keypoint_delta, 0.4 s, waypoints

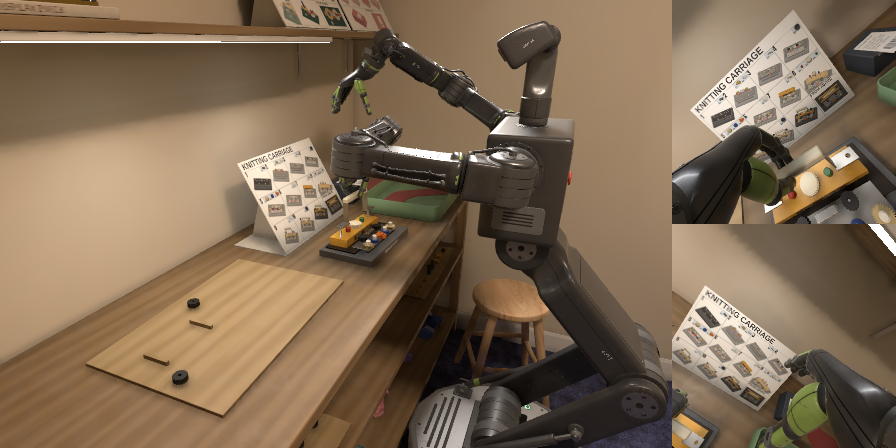R 46 190 1444, 0 100 0, -89 0 45, 96, tips 15 -12 123, 21 106 124, 4 106 125, -13 107 122, -28 104 102. L 54 413 1293, 0 100 0, 87 0 -49, 13, tips 15 -33 124, 23 -61 125, 7 -61 125, -10 -43 56, -22 -42 51. Base. Camera 574, -1 37 93, 100 1 0

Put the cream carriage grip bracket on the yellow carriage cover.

R500500500500500499500500499t500500500 L499501498489500506511500494t501482494i498509497m499509496r500500500l501501501 B500500500
